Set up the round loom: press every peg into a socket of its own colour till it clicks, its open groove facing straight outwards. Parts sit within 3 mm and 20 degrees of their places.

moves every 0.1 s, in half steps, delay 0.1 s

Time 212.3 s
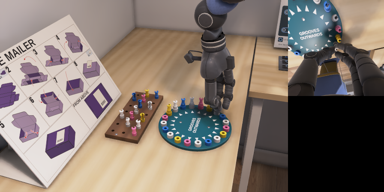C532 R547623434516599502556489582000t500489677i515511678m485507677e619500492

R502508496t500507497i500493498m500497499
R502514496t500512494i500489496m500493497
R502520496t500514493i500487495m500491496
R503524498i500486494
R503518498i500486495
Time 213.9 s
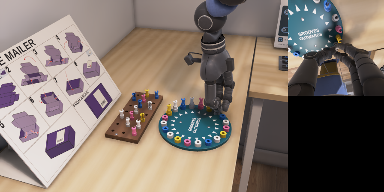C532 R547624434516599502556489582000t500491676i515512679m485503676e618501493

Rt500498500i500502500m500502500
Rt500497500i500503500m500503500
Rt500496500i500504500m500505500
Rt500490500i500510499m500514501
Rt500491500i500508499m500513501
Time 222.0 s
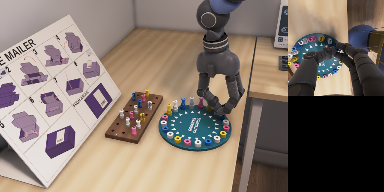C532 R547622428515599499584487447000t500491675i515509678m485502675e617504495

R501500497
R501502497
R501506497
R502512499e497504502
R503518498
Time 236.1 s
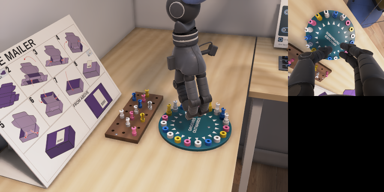C532 R521615419507599492531490405020t500478676i515521678m485521678e605507491

R385498483504552502500e425514456
R391498484505550504500
R400498483505546504500
R419500487504538502500
R440506489504528502500
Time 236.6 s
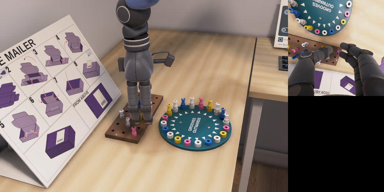C532 R492615415504600493486493401020t500478676i515521678m485521678e585510478

R464514493502518503500
R482520495e482514495
R494516499501504502500
hold
R502500499
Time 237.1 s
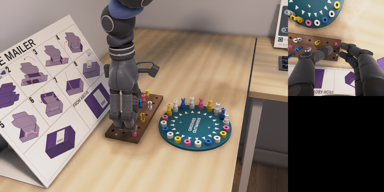C532 R485620414502600494474495404020t500478676i515521678m485521678e577513473

hold
hold
R501498497
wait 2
R503506498t500504500i500496500m500496500
R503516498
R503520498t500504500i500496500m500496500
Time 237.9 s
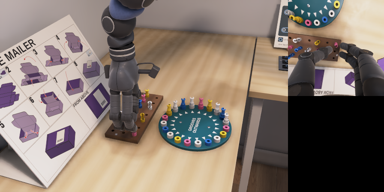C532 R485620414502600494474495404019t500479676i515520678m485520678e577514474

R502518496t500504500i500495500m500495500
R501512497t500504500
R502506499t500504500i500495500m500495500
R502502499t500504500i500495500m500495500
R501498497t500504500i500495500m500495500
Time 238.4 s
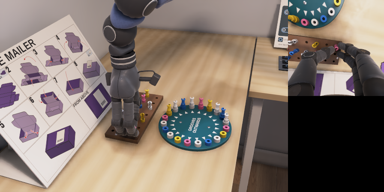C532 R485625414502600494474495404006t500485676i515514678m485513678e576517475

R501492497t500504500i500495500m500495500
R501486497t500501500i500499500m500499500
R502476499t500503498i500497498m500499499
R502468499500498500500t500506497i500495497m500497498
R504462499500496500500i500494497e509480492
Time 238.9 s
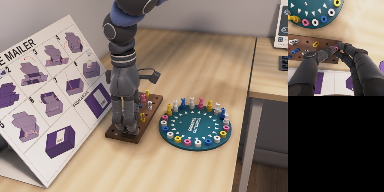C532 R485623414502600494474495404000t500488677i515511679m485508678e577516475

R508462502500494500500t500506498i500493498m500497499e513478491
R517466511502484499500m500498499
R528472520502472499500i500493497
R543480532501458502500i500492497m500498500
R555488540501446502500m500498500
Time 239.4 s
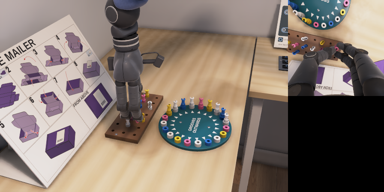C532 R488614417503600495486495401000t500490676i515511678m485505676e582509474

R562494543503440501500e551476526
R558496541503442501500e550478522
R548500533503452501500e542486523
R536508522500466500500e527496518
R522518514500480500500e512506514
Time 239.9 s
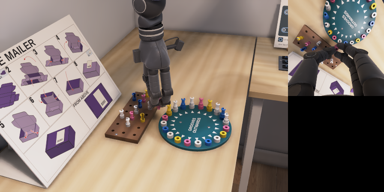C532 R503613428503600498537497407000t500490676i515510678m485504676e596504482

R512526507502490499500
R504526499
R502522496
R501512497
R502506499
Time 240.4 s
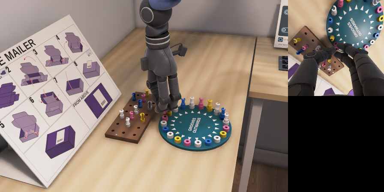C532 R506620430504600498546497411000t500490676i515510678m485504676e597506484

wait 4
R501498497
hold
hold
hold
R501500497502494499500t500511495i500488495m500495497
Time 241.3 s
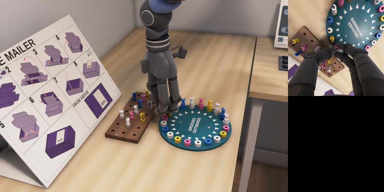C532 R506621430504600498546497411000t500490676i515510678m485504676e597506485

R501502497504490499500t500517492i500484492m500490495
R501502497i500483492
R503502498
R502502499
R501504497
